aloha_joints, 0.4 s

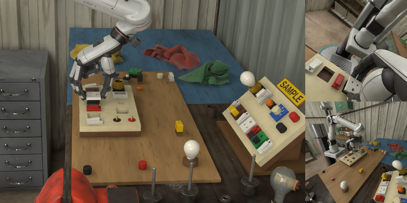R joints 11 25 86 -48 134 133, 496 -99 92, 0 0 -100, -97 25 0, 41, tips 21 36 177, 34 97 178, 9 98 178, -15 61 79, -31 60 72. Torso joints 329. Base. Camera 56 -1556 755, 37 83 -41, 92 -38 6
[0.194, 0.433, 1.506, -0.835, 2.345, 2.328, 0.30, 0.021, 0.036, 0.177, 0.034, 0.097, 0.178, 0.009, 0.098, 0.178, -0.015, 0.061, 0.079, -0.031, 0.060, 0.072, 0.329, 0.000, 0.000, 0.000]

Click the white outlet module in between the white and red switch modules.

[0.195, 0.444, 1.504, -0.830, 2.347, 2.332, 0.19, 0.022, 0.054, 0.172, 0.033, 0.088, 0.176, 0.009, 0.089, 0.175, -0.015, 0.062, 0.079, -0.031, 0.060, 0.072, 0.329, 0.000, 0.000, 0.000]
